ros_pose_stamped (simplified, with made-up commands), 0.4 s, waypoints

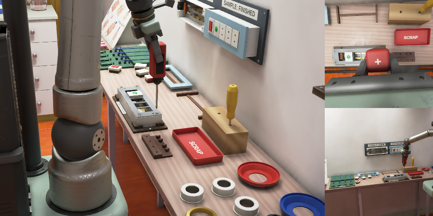R 327 350 242, 31 2 -95, 7 -100 1, 42. Base. Camera -52 -848 619, 29 87 -40, 95 -31 3
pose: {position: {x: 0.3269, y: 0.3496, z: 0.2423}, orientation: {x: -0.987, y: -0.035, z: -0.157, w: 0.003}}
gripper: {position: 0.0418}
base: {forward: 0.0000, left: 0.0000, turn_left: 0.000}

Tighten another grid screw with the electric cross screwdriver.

pose: {position: {x: 0.2727, y: 0.3493, z: 0.2493}, orientation: {x: -0.987, y: 0.014, z: -0.158, w: -0.005}}
gripper: {position: 0.0286}
base: {forward: 0.0000, left: 0.0001, turn_left: 0.000}
